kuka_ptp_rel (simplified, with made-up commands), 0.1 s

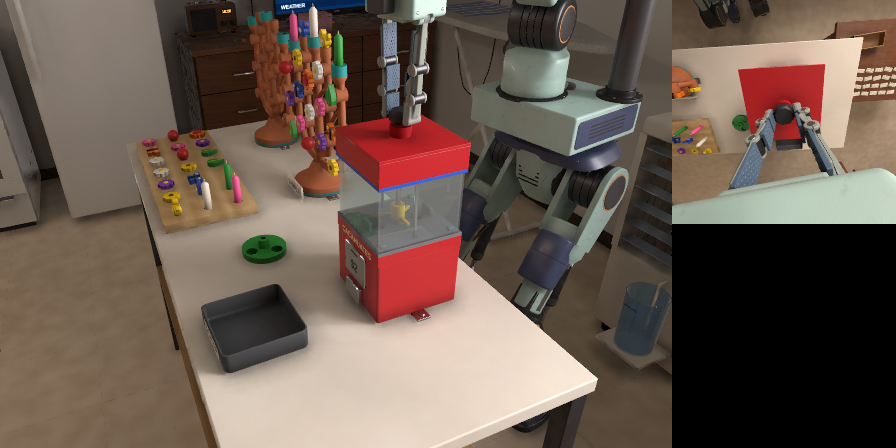R joints -15 27 6 77 -3 76 19, 542 178 320, 1 1 -100, -4 100 1, 32. Torso joints 309. Base. Camera 1033 771 578, -46 -73 -51, -84 55 -3

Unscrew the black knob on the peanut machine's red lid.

PTP_REL {A1 1.48, A2 0.13, A3 2.11, A4 -0.03, A5 -0.90, A6 0.09, A7 -11.00}
GRIP(21.5)
